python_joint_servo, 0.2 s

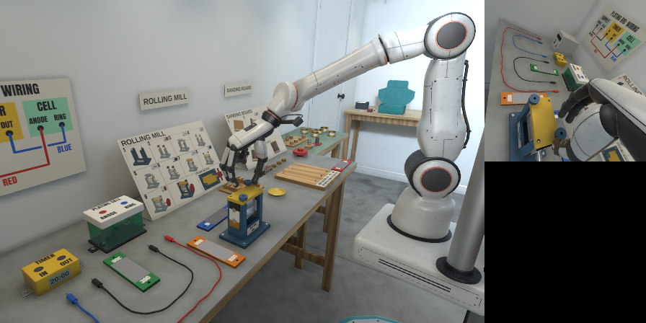R joints -23 -1 119 30 39 -72, 505 296 167, 2 4 -100, 55 83 5, 43, tips 20 33 177, 34 97 178, 9 97 178, -14 57 94, -30 55 85. Torso joints 498. Base. Camera -59 928 527, 63 -70 -33, -74 -67 0
arm.servo_j([-0.398, -0.009, 2.077, 0.529, 0.681, -1.263])
arm.gripper.move(0.043)
arm.move_thumb(0.020, 0.033, 0.177)
arm.move_index(0.034, 0.097, 0.178)
arm.move_middle(0.009, 0.097, 0.178)
arm.move_ring(-0.014, 0.057, 0.094)
arm.move_little(-0.030, 0.055, 0.085)
torso.move(0.498)
base.move(0.000, 0.000, 0.000)

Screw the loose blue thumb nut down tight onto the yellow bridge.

arm.servo_j([-0.441, -0.001, 2.073, 0.535, 0.642, -1.217])
arm.gripper.move(0.031)
arm.move_thumb(0.021, 0.035, 0.176)
arm.move_middle(0.009, 0.096, 0.178)
